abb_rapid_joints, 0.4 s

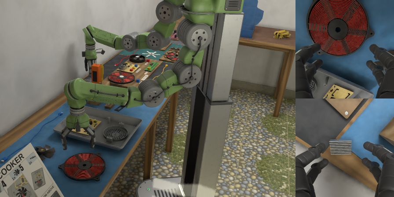R joints 42 18 44 33 141 117 -3, 474 -547 86, -1 1 -100, -21 98 1, 72, tips 18 -44 146, 18 44 147, -18 44 147, -18 -43 147. L joints 6 5 45 55 131 131 -54, 551 250 95, 0 1 -100, 100 0 0, 94, tips 19 55 147, 18 -54 147, -18 -55 147, -18 55 147. Torso joints 769. Base. Camera 519 1435 925, -19 -87 -46, -98 18 6
T_ROB_R: MoveAbsJ [41.8,18.4,43.8,32.8,140.7,117.5,-3.4], vmax, fine, tool0;
T_ROB_R: g_MoveTo 72.2;
T_ROB_R: Set_thumb [18.4,-44.1,146.4];
T_ROB_R: Set_index [18.4,44.0,146.9];
T_ROB_R: Set_middle [-18.4,44.1,146.9];
T_ROB_R: Set_ring [-18.4,-43.5,146.8];
T_ROB_L: MoveAbsJ [6.1,4.6,45.0,55.0,131.3,131.5,-54.4], vmax, fine, tool0;
T_ROB_L: g_MoveTo 93.5;
T_ROB_L: Set_thumb [18.8,55.3,147.2];
T_ROB_L: Set_index [18.4,-54.2,147.0];
T_ROB_L: Set_middle [-18.4,-54.6,146.8];
T_ROB_L: Set_ring [-18.4,55.1,146.7];
Set_torso [768.5];
Set_base [0.0,0.0,0.0];

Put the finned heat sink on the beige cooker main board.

T_ROB_R: MoveAbsJ [41.6,19.3,41.4,33.0,142.2,114.7,-1.9], vmax, fine, tool0;
T_ROB_R: g_MoveTo 72.5;
T_ROB_R: Set_thumb [18.4,-44.0,145.9];
T_ROB_R: Set_index [18.4,44.4,146.9];
T_ROB_R: Set_middle [-18.4,44.4,146.9];
T_ROB_R: Set_ring [-18.4,-43.5,146.9];
T_ROB_L: MoveAbsJ [6.1,4.8,44.9,54.9,131.3,131.5,-54.4], vmax, fine, tool0;
T_ROB_L: g_MoveTo 93.7;
T_ROB_L: Set_thumb [18.8,54.7,147.2];
T_ROB_L: Set_index [18.4,-53.7,147.0];
T_ROB_L: Set_middle [-18.4,-54.3,146.9];
T_ROB_L: Set_ring [-18.4,54.7,146.7];
Set_base [-0.2,0.0,0.0];
